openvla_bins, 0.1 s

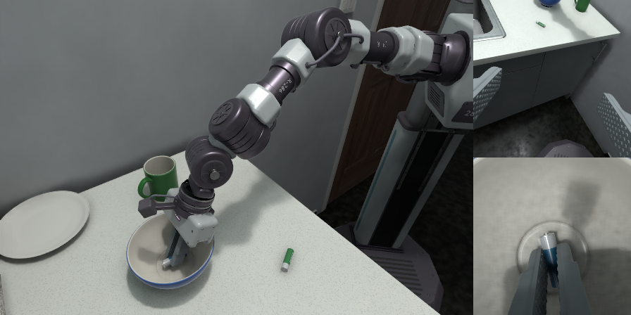R -126 204 581, -34 87 36, -60 -50 63, 12. L 643 -57 485, -87 40 28, -3 -62 78, 104. Camera 536, 1 -79 -62

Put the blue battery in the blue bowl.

128 128 128 128 128 128 57 128 128 128 128 128 128 255
